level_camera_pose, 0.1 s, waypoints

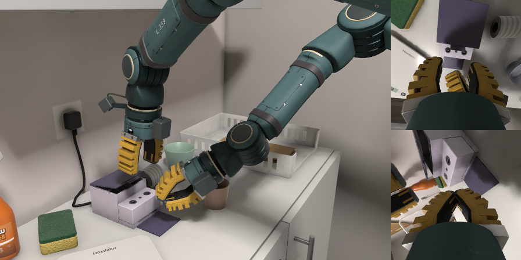R -61 356 639, -83 55 -9, 54 84 5, 0. L -111 291 666, -11 99 7, 55 0 84, 45. Camera 422, 0 32 95, 100 0 0
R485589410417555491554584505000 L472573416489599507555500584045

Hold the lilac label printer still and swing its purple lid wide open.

R485589410417554491554584506000 L472573416489599507555500584043
